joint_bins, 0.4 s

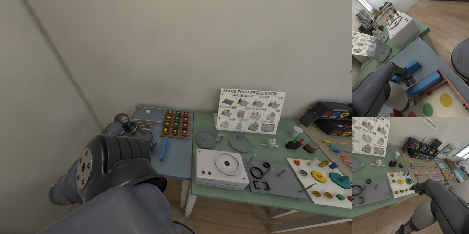R joints 82 41 -60 113 -121 100 -120, 542 -154 352, 0 0 -100, 100 0 0, 96, tips 15 -12 123, 21 106 124, 4 106 125, -13 107 122, -28 104 102. L joints -41 27 58 109 85 -91 -75, 197 494 61, 0 0 -100, -72 69 0, 27, tips 15 -26 124, 24 -67 125, 7 -67 125, -10 -41 65, -21 -39 59. Torso joints 761. Base. Head 54 41. Camera 99 68 660, 44 61 -66, 81 -59 0

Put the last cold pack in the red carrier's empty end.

128 128 128 127 128 128 128 255 128 128 128 128 128 128 128 128 128 128 128 128 128 128 128 133 140 129 143 132 124 155 78 128 129 128 128 126 128 128 127 128 128 129 128 128 128 128 128 128 128 128 128 128
